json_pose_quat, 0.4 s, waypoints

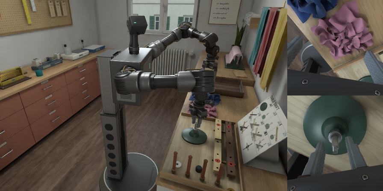R 467 -95 113, 0 0 -100, 60 -80 0, 37. L 551 349 272, 0 0 -100, 61 -79 0, 110. Base. Camera 353 -1089 789, -19 87 -45, 98 22 0
{"right": {"position": [0.467, -0.095, 0.113], "rotation": [0.001, 0.949, 0.316, 0.000], "gripper": 0.037}, "left": {"position": [0.551, 0.349, 0.272], "rotation": [0.001, 0.947, 0.323, 0.002], "gripper": 0.110}, "base": [0.000, 0.000, 0.000]}

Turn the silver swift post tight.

{"right": {"position": [0.467, -0.094, 0.103], "rotation": [0.001, 0.678, 0.735, 0.000]}, "left": {"position": [0.551, 0.350, 0.271]}}
